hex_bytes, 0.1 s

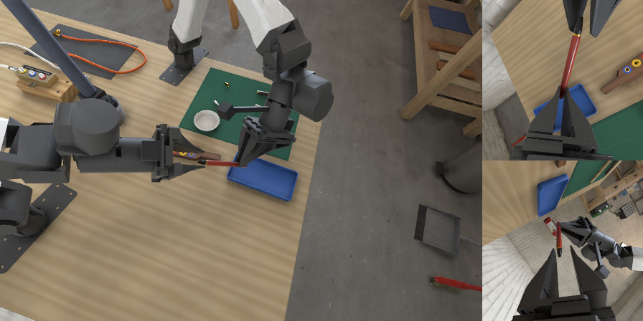R -46 440 242, 93 31 20, -8 -36 93, 27. L 40 479 265, -24 81 -53, -45 39 80, 10. Camera 585, 7 87 48, 100 -8 0

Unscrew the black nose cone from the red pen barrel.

8237EC7FB8B0819A87A33800800800800800800EE8
